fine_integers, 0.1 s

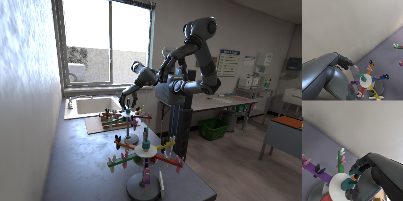R 511 269 240, 1 0 -100, 100 -9 1, 35, tips 13 22 123, 26 73 125, 6 73 124, -15 70 121. L 440 607 459, 0 0 -100, -100 0 0, 96, tips 17 13 122, 29 -106 123, 6 -107 125, -18 -107 121. Base. Camera 781 1092 535, -44 -86 -28, -90 44 6
51127,26860,24034,23084,21139,103,3514,1294,2171,12293,2592,7322,12472,560,7349,12448,-1462,6989,12140,44000,60688,45901,22232,-22156,6,9600,1686,1264,12196,2906,-10597,12349,560,-10689,12459,-1799,-10703,12099,0,0,0

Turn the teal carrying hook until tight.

51071,26821,28113,22927,21181,86,6526,1595,471,12293,2792,9022,12472,560,9049,12448,-1562,8389,12140,43960,60627,45943,22237,-22161,6,9600,1684,1262,12196,2906,-10596,12350,560,-10688,12460,-1799,-10704,12098,-7,0,2
